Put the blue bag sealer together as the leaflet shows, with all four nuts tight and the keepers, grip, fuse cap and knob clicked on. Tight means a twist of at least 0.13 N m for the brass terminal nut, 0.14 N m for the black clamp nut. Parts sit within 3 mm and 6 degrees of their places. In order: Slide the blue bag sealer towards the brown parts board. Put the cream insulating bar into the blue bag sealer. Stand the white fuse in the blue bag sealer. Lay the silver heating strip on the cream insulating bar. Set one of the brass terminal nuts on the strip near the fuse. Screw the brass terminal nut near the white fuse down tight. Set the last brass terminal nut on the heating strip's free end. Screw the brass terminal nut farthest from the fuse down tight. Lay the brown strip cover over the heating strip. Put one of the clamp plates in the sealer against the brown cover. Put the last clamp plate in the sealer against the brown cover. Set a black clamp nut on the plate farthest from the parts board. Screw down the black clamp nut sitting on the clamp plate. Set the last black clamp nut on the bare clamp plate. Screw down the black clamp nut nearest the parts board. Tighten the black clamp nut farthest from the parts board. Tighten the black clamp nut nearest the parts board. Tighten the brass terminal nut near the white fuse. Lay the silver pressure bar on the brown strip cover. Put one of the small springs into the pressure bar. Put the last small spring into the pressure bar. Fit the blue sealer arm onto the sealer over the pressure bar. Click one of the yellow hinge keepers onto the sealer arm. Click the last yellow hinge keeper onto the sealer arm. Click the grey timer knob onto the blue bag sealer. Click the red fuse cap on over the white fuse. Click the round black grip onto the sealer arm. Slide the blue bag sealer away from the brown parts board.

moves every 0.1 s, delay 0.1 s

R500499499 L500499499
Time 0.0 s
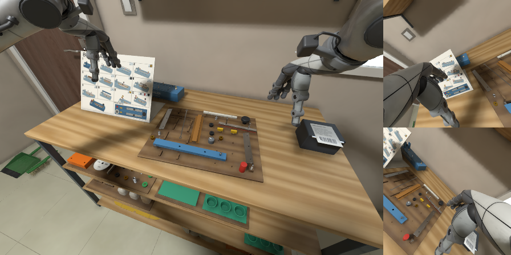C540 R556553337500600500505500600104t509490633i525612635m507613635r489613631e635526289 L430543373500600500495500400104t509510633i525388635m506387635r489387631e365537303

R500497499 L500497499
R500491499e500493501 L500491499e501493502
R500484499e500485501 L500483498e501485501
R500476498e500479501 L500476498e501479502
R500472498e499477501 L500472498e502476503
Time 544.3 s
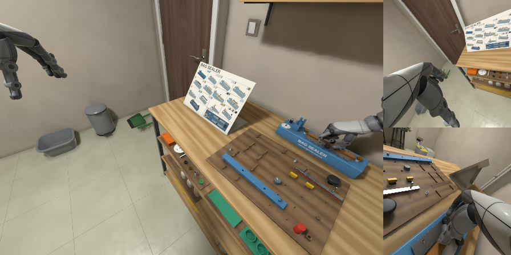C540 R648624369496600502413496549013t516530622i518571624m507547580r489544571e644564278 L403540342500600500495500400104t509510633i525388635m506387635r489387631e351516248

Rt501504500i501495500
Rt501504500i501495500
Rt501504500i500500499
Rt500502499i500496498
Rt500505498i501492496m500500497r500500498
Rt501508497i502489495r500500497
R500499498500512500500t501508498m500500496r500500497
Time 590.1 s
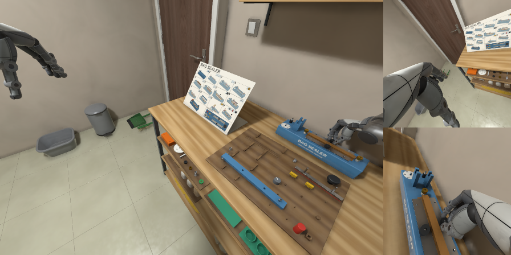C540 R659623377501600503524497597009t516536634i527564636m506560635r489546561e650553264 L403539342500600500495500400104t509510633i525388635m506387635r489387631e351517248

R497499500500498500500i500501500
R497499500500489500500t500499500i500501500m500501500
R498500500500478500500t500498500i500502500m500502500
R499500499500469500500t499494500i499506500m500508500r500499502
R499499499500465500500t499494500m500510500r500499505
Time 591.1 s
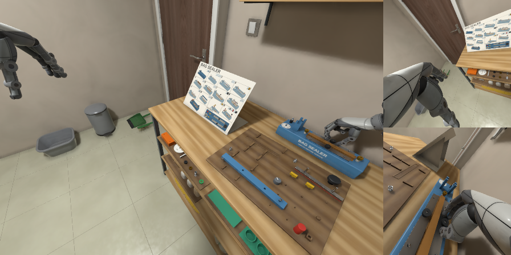C540 R659622377498600503449496586027t515528634i526571636m507572636r489543570e647558273 L403539342500600500495500400104t509510633i525388635m506387635r489387631e351516248

hold
hold
Rt501503500i500496500m500497500
Rt501506500i500494500m500496500
Ri500494500m500496500
Rt501506500i500494500m500495500
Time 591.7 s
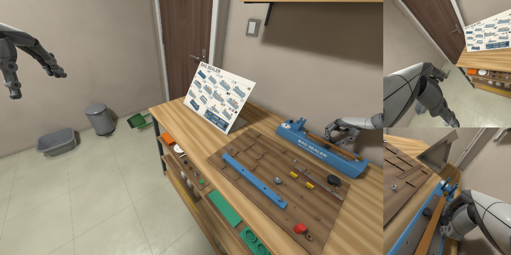C540 R659622377498600503447497585019t515532635i526567636m507568635r489543571e646559275 L403539342500600500495500400104t509510633i525388635m506387635r489387631e351516248

Rt501506500i500494500
Rt500501499i500497499m500495500
Ri499499499m500495500
Rt502515496i498492498m500495498r500500499
Rt503529490i497485495m499491494r500500497
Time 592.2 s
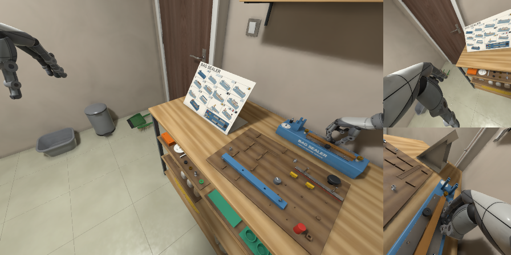C540 R659622377498600503447497585014t516533634i526563636m507563636r489543571e646559275 L403539342500600500495500400104t509510633i525388635m506387635r489387631e351516248

Rt505540483i496480492m499485491
R499499499500503500500t505538483i496480491r500500497
R499499500500510500500t504537483r500500497
R499499500501516500500t504536483r500500497
R499499499501521500500t504536483r500501497
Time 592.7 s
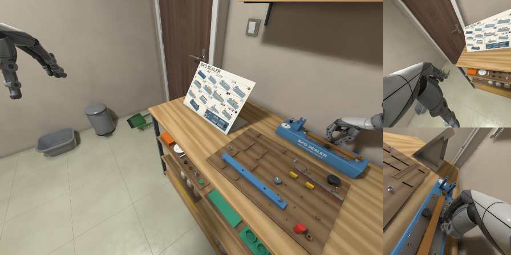C540 R659623377498600502455497589009t516536634i527561636m507562634r489543566e646558274 L403539342500600500495500400104t509510633i525388635m506387635r489387631e351516248

R499499499500524500500t504537483r500501497
R499499499500525500500t504536483r500501497
R498499500501525500500t504536483
R498499500501525500500t504536483r500501498
R498499500501525500500t504537483i494482492e501493496
